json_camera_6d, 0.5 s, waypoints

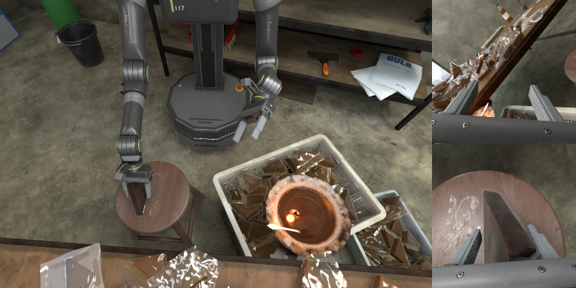R -292 186 879, -2 87 50, -100 -5 5, 68. L 89 -22 711, -43 83 -35, -53 9 85, 77. Camera 1324, -1 -53 -85
{"right": {"position": [-0.292, 0.186, 0.879], "rotation": [-0.069, 0.493, -0.867, -0.997, -0.050, 0.050], "gripper": 0.068}, "left": {"position": [0.089, -0.022, 0.711], "rotation": [-0.733, -0.550, -0.400, -0.526, 0.086, 0.846], "gripper": 0.077}}

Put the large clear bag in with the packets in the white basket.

{"right": {"position": [-0.292, 0.184, 0.876], "rotation": [-0.068, 0.494, -0.867, -0.998, -0.051, 0.049], "gripper": 0.000}, "left": {"position": [0.089, -0.022, 0.712], "rotation": [-0.733, -0.549, -0.401, -0.527, 0.086, 0.846], "gripper": 0.077}}
